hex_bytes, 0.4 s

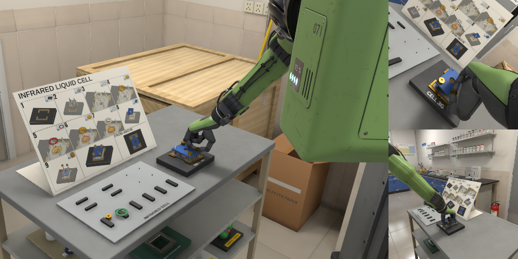R 55 613 1143, 0 100 0, -91 0 42, 2, tips 17 34 106, 19 59 108, 6 45 69, -10 41 62. Base. Camera 658, 3 42 91, 100 -7 0

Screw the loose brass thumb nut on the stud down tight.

800800800800800800EDD7EA7998217F888381A800800800800800800800800800
